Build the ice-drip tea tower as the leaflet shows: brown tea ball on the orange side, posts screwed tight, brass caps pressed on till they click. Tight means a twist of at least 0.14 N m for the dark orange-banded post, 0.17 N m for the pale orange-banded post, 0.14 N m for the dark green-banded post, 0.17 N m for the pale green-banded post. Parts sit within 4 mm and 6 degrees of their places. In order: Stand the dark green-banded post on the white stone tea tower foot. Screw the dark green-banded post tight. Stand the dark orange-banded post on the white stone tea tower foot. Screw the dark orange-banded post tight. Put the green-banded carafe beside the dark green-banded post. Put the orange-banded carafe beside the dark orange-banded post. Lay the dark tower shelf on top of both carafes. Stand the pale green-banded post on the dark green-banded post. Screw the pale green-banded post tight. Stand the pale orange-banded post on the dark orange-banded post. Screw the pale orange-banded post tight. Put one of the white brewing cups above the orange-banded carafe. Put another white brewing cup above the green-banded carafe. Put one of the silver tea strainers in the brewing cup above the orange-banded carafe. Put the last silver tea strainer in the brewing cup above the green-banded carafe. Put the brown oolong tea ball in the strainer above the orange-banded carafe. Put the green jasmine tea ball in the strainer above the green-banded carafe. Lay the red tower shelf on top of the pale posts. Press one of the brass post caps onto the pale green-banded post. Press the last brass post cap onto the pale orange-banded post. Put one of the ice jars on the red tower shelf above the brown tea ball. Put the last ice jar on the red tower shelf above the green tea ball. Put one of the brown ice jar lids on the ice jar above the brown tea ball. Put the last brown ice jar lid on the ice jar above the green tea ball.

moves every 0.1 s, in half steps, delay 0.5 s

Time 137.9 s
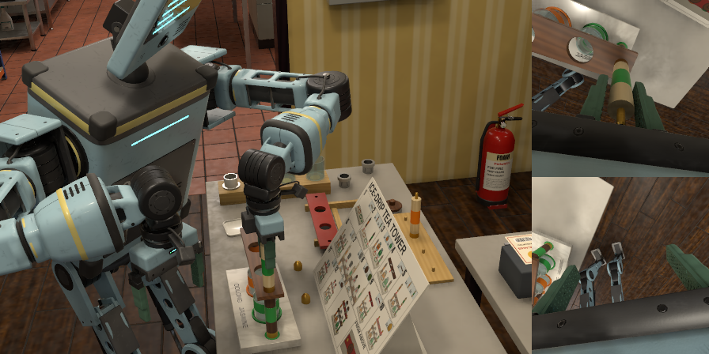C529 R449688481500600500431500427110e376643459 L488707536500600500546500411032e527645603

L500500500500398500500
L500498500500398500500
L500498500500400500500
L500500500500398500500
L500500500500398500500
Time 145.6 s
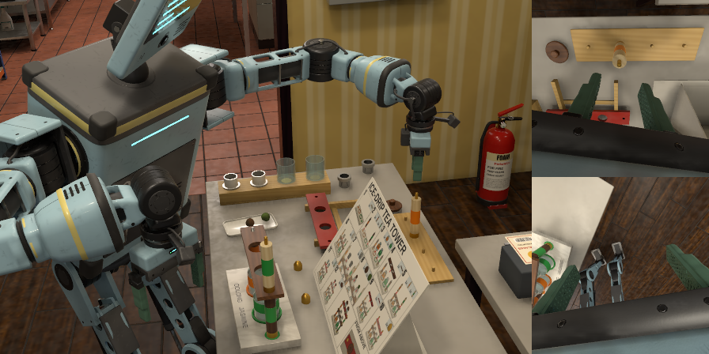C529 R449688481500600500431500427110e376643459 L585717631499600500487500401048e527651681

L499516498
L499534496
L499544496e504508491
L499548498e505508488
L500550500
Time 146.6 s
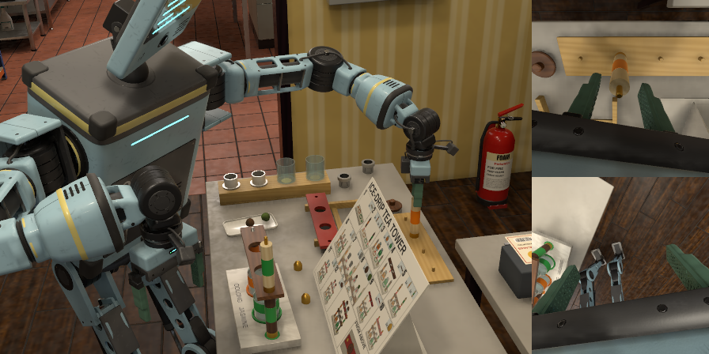C529 R449688481500600500431500427110e376643459 L586735630500600500487500401048e529656678

L500500500
L500500500500500500470
hold
hold
hold
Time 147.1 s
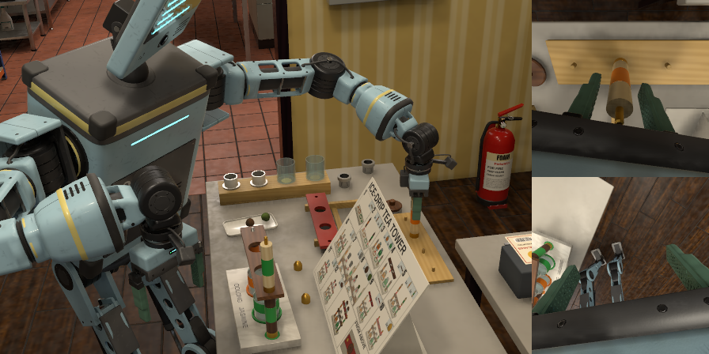C529 R449688481500600500431500427110e376643459 L585742630500600500487500401048e529659676

hold
hold
L500478500
L500456500500498500490
L500432500
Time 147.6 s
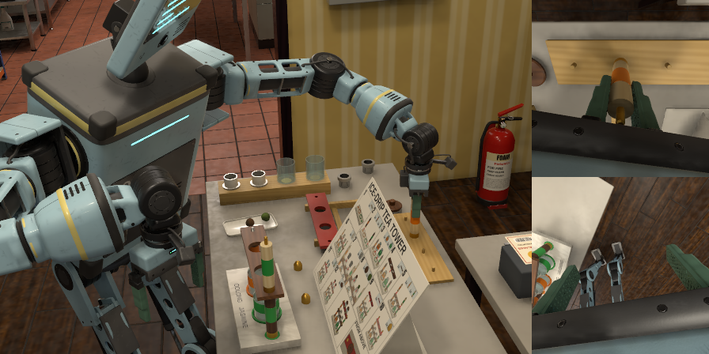C529 R449688481500600500431500427110e376643459 L585742630500600500487500401024e529659676

L500420500
L500430500
L500452500
L500478500
L502492499
hold
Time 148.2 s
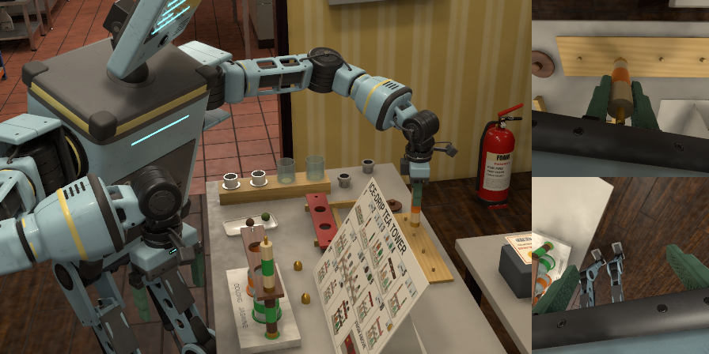C529 R449688481500600500431500427110e376643459 L585729630500600500488500401024e528654680

hold
hold
B493498500
B480495501
B466492501
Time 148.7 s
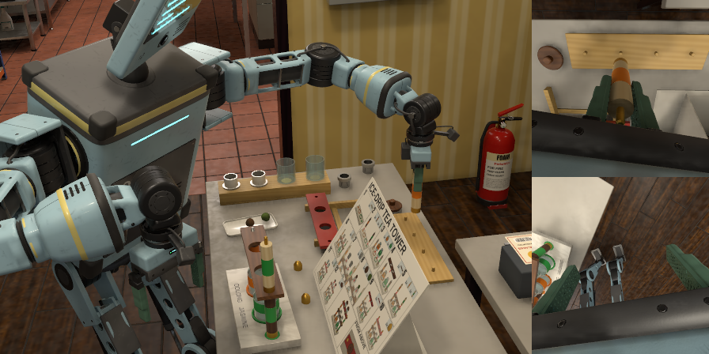C529 R449688481500600500431500427110e376643459 L586722630500600500488500401024e528653681

B455489501
B448487502
B444486502
B443486502
B447487502
B453489502
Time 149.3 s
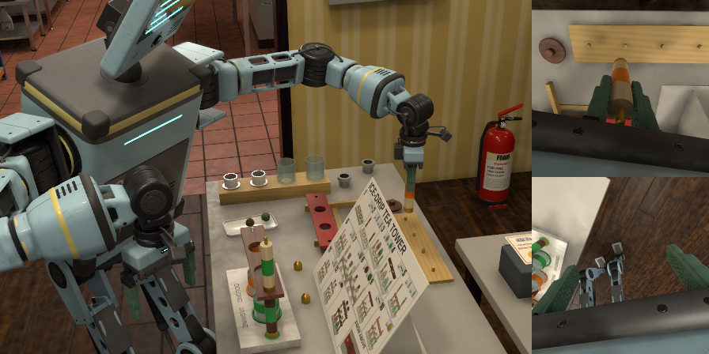C529 R440688486500600500432500427110e363643465 L576723635499600500488500401024e515653686

B463491501
B476494501
L505504496 B490498501
hold
hold
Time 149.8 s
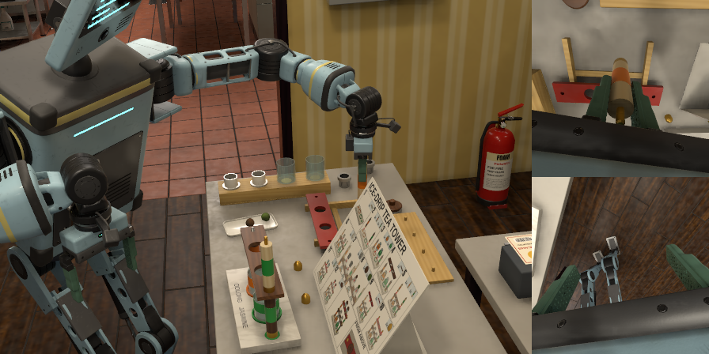C529 R411688499500600500432500426110e336643477 L546722649500600500489500401024e486653699

hold
hold
hold
hold
hold
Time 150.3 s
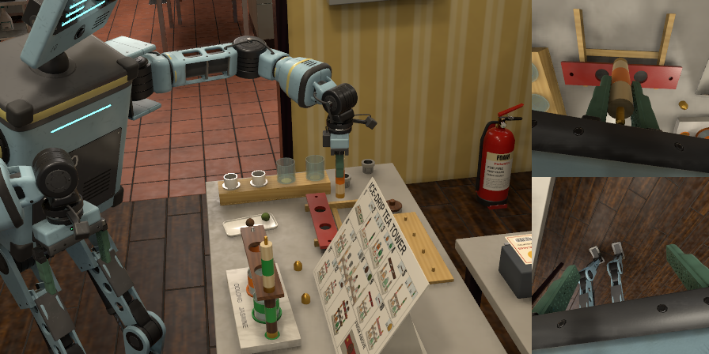C529 R404688502500600500432500426110e331643479 L538722653500600500489500401024e480653702

L488492487500498500500
L471482469500494500500
L451470451500492500500
L436464434500490500500
L428458424500488500500
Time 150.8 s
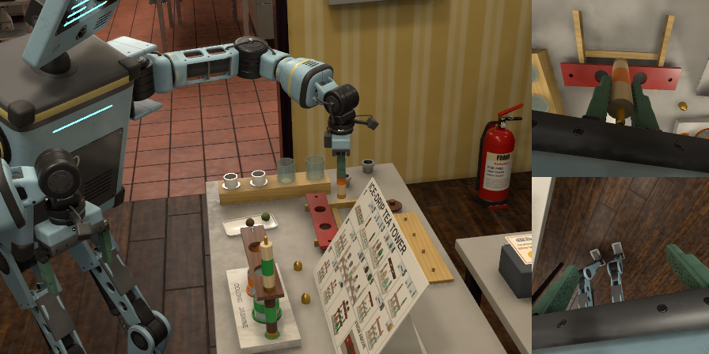C529 R403688502500600500432500426110e331643479 L538722653500600500489500401024e480653702

L424456419498488501500
L423456417499486502500e513484474
L421456416501486502500e517480464
L422458418500488500500e518482458
L421458416498488501500
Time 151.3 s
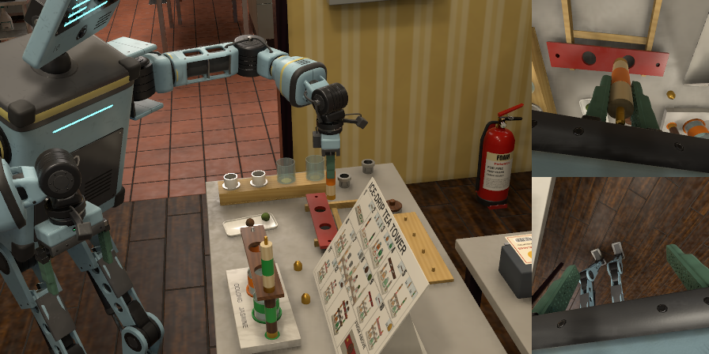C529 R403688502500600500432500426110e331643479 L526715641501600500497500400024e480651702

L419460416499486502500
L420462418501486502500
L425466421500488500500
L435474429500490500500e513480434
L451488449500492500500e508482452
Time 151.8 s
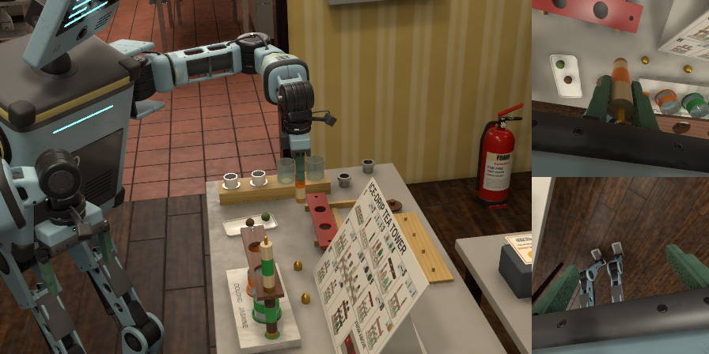C529 R403688502500600500432500426110e331643479 L504703618501600500509500400024e484646692

L468498467498494501500
L486502485
hold
L500500500
hold
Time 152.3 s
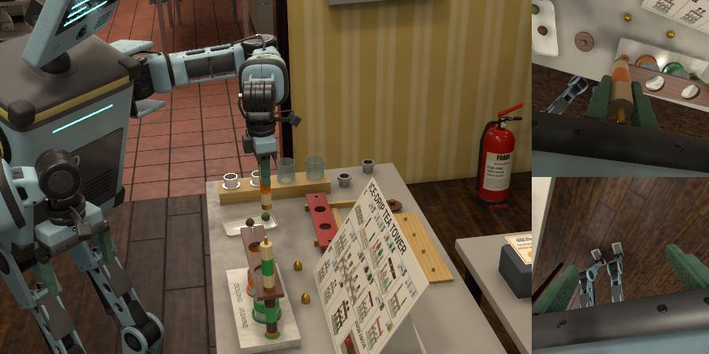C529 R403688502500600500432500426110e331643479 L486695599500600500520500402024e488643677

L498502499
L489518497
L482534495
L486542495502500499500
L493540498
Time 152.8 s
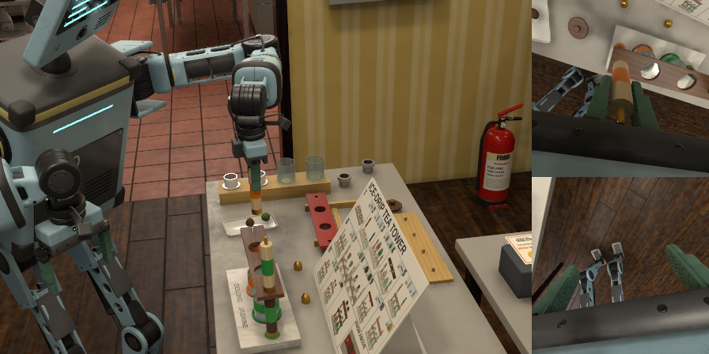C529 R403688502500600500432500426110e331643479 L481695595500600499522500402024e489642673

L496532501
L498522501
L500512500
hold
hold
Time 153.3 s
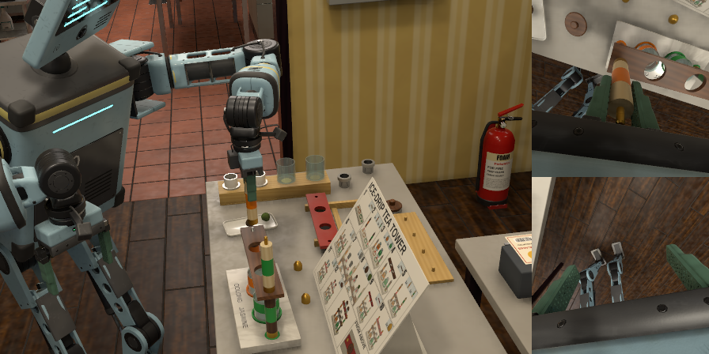C529 R403688502500600500432500426110e331643479 L478704594500600501522501402024e489646671

L500504500500538500500
L501504502500578500500
L501504502500592500500e500498500
L500504500500592500500
L500504500500594500500
L501504502500594500500
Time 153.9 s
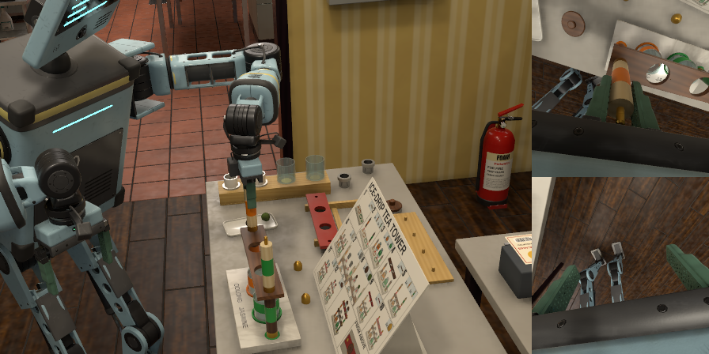C529 R403688502500600500432500426110e331643479 L478706594500600500522500402024e489647671

L501504502500594500500
L502504499500594500500e499496498
L502504499501594502500
L500504500500586500510
L501504502500550500508
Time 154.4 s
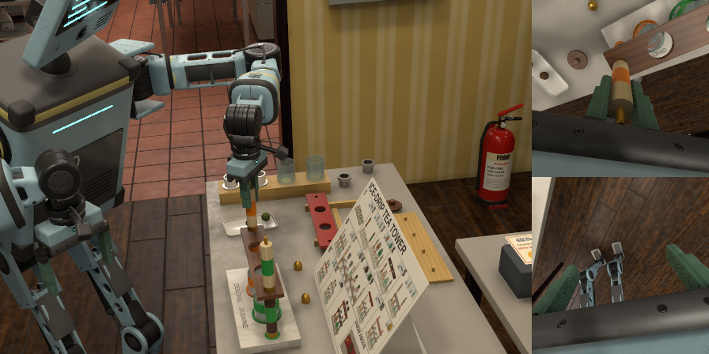C529 R403688502500600500432500426110e331644479 L478706594500600500444500417024e489647671

L501504502501504502500
L500500500500452500500
L499500498500412500500e499496498
L499500498500396500500
L500498500500392500500
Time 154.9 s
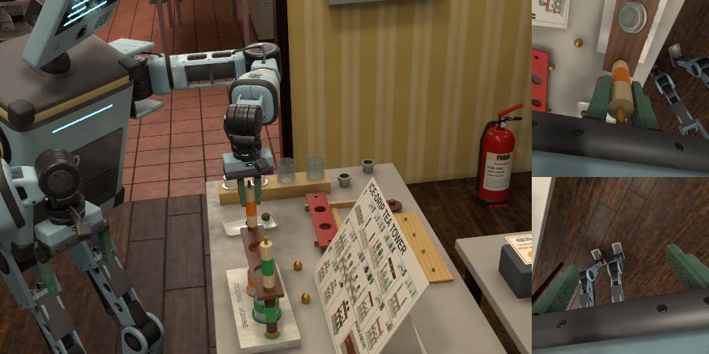C529 R403688502500600500432500426110e331643479 L478707594500600500400500493032e489648671

L500500500500392500500
L500500500500394500500e500496500
L500500500502394499500
L500500500502394499500
L500500500500394500500
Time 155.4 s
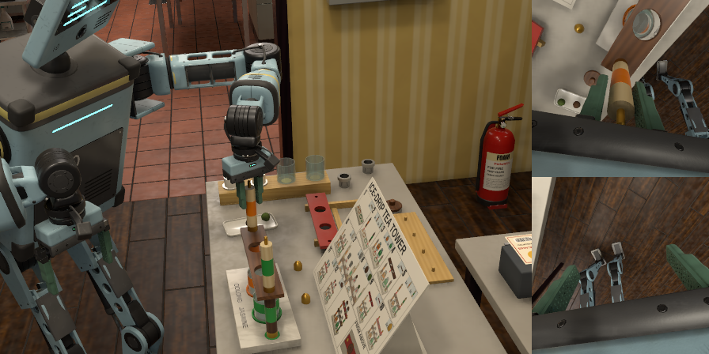C529 R403688502500600500432500426110e331643479 L478707594500600500425500434032e489648671

L500500500500392500500e501496502
L500500500499392498500
L500500500499394498500
L500500500500394500500
L500500500500392500500e499496498
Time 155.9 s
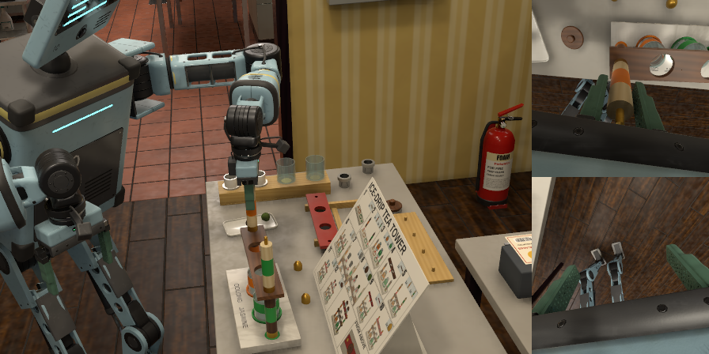C529 R403688502500600500432500426110e331643479 L478707594500600501507501400032e489648671

L500500500500392500500
L500500500500392500500
L500502500502392499500e500498500
L500500500502392499500
L500500500500392500500
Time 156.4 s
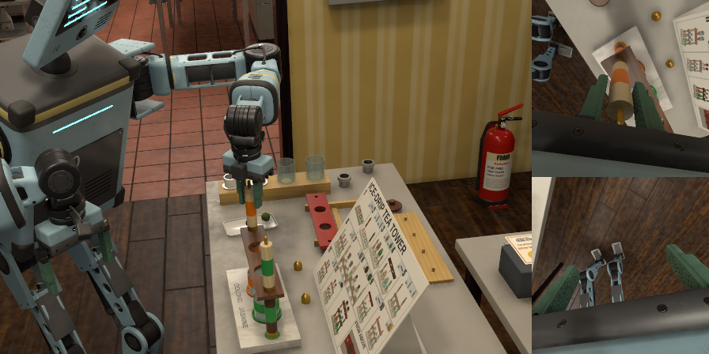C529 R403688502500600500432500426110e331643479 L478707594500600500593500463032e489647671

L500502500500394500500e500498500
L500500500500392500500
L500498500501392498500
L500500500501392498500
L500500500500400500484e500496500
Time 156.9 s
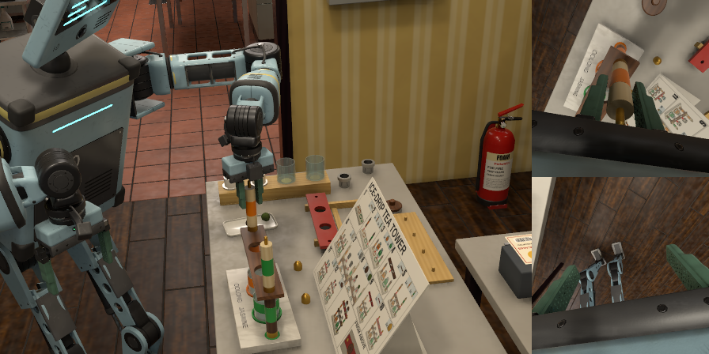C529 R403688502500600500432500426110e331643479 L478707594500600500579500561032e489647671

L500500500500442500500
L500500500500494500500
L500500500500548500500
L500500500500590500500
L500500500500606500500
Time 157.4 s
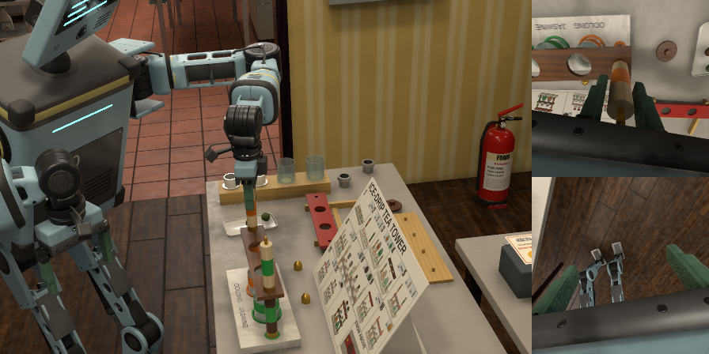C529 R403688502500600500432500426110e331643479 L478707594500600500490500599032e489647671

L500500500501606502500e500496500
L500500500501606502500
L498500501500608500500
L500500500500610500500
L500500500501608502500e500498500
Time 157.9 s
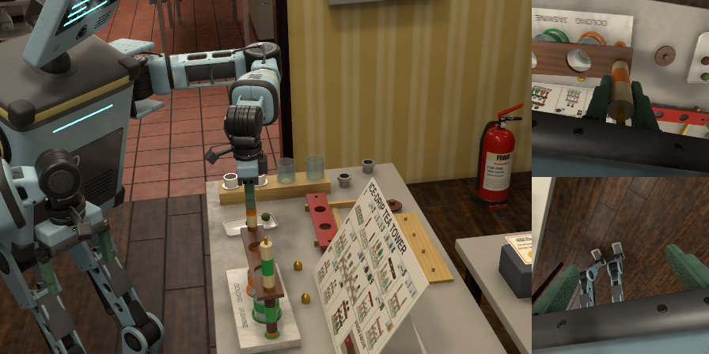C529 R403688502500600500432500426110e331643479 L478707594500600500520500598024e489647671

L500500500501606502500
L501500502501606502500
L501500502501608502500
L501500502500608500500e500496500
L501500502500608500490
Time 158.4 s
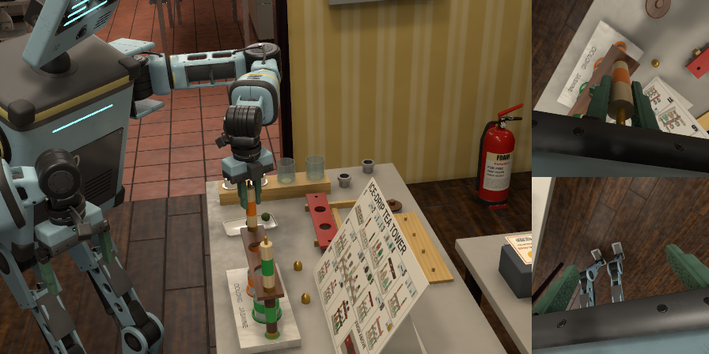C529 R403688502500600500432500426110e331643479 L478707594500600500594500533024e489647671

L500500500501608502500
L500500500501606502500
L500500500500608500500e500498500
L501500502501608502500
L502500499501608502500
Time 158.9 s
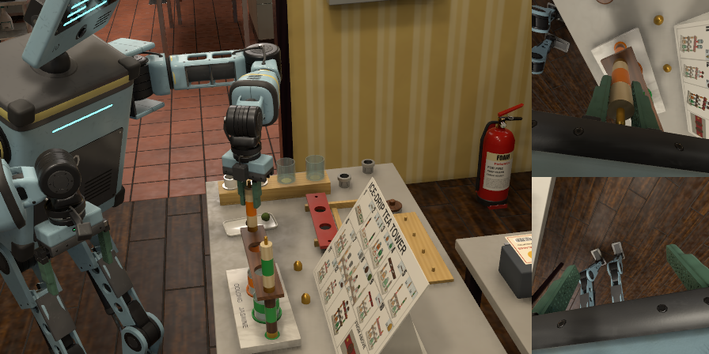C529 R403688502500600500432500426110e331643479 L478707594500600500577500436024e489647671

L502500499500608500500
L500500500500608500500e500496500
L502500499501608502500
L502500499500600500500
L500500500500562500500
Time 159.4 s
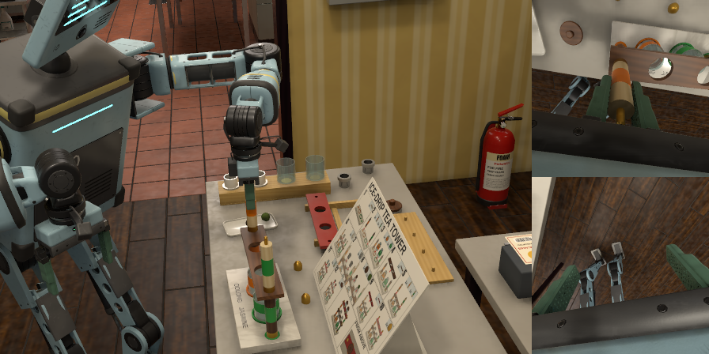C529 R403688502500600500432500426110e331643479 L478707594500600500486500401024e489648671

L500500500500522500500
hold
hold
L502500499500494500510
L502500499500484500508
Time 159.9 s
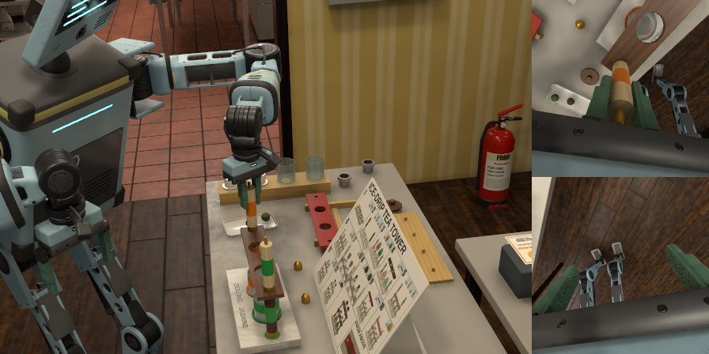C529 R403688502500600500432500426110e331643479 L478707594500600500411500455024e489648671

L500500500502448499500
L500500500502412499500e501494498
L499500498500396500500
L500500500500394500500
L500498500500392500500
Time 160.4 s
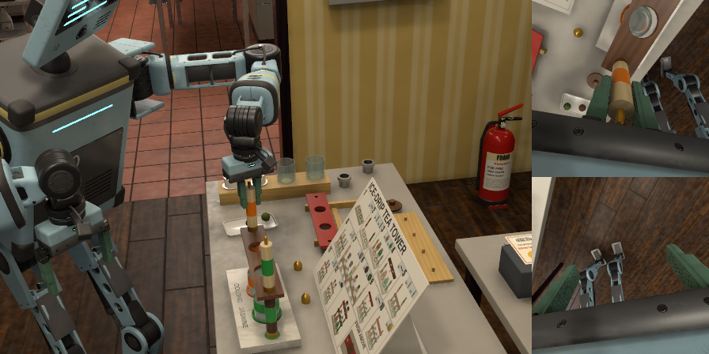C529 R403688502500600500432500426110e331643479 L478707594500600500410500456032e489648671

L500500500500392500500e499494502
L500500500500394500500
L500500500499394498500
L498504501502394499500
L500500500500392500500e500496500
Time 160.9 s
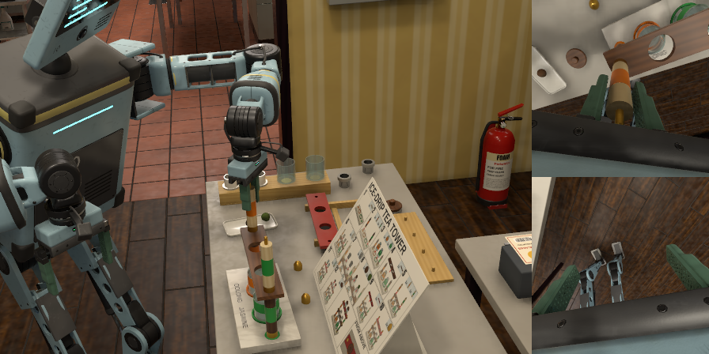C529 R403688502500600500432500426110e331644479 L478707594500600500475500403032e489648671

L500500500500392500500
L500498500500392500500
L500500500500392500500
L500500500502392499500e501496502
L500500500502392499500
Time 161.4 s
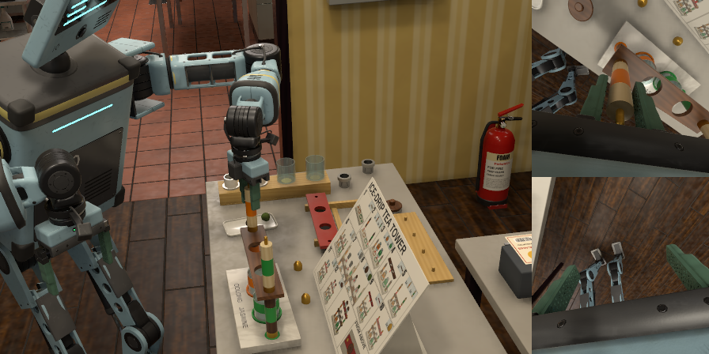C529 R403688502500600500432500426110e331643479 L478707594500600500570501428032e489647671

L500500500499392498500
L500500500499394498500e501498502
L500500500500392500500
L500500500500392500500
L500500500502392499500e499496498
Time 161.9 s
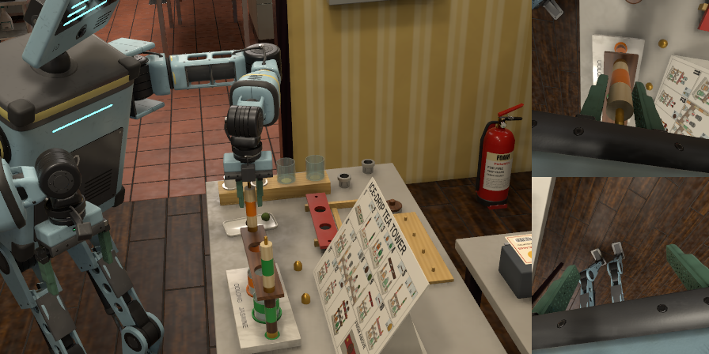C529 R403688502500600500432500426110e331643479 L478707594499600500597501523032e489647671

L500500500502394499500
L500500500500402500484
L500500500500442500500
L500500500500492500500
L500500500500548500500
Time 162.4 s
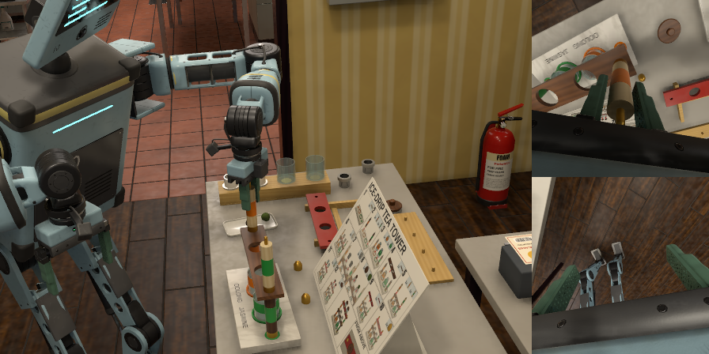C529 R403688502500600500432500426110e331643479 L478707594500600500530500595032e489647671

L500500500500590500500e500494500
L500500500500606500500
L500500500500608500500
L500500500500608500500
L500500500500608500500
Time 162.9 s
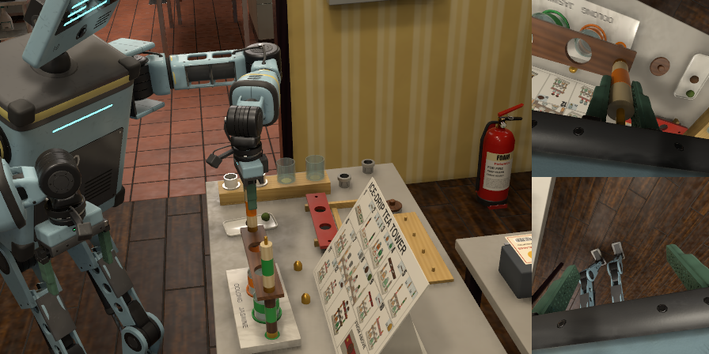C529 R403688502500600500432500426110e331643479 L478707594500600500477500597024e489647671

L500500500500608500500e500496500
L500500500501608502500
L500500500501606502500
L500500500500606500500
L500500500501608502500e501496502
